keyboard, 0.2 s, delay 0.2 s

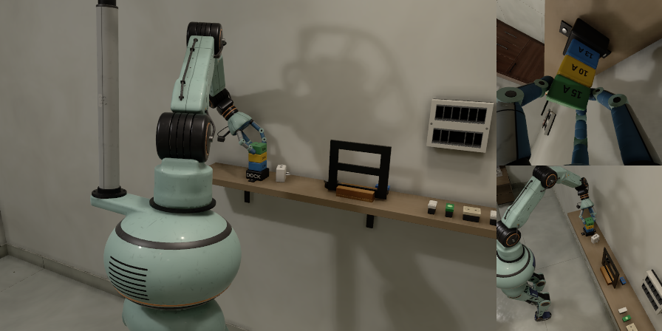R 37 420 1546, 64 72 -28, 46 -6 89, 39, tips 0 -50 146, 10 11 147, -13 11 148. Base. Camera 533, 0 30 95, 100 1 0

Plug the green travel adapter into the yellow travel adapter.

> d1 r3 x14 thumb 0 8 0 index 2 -7 -2 middle 2 -7 -3
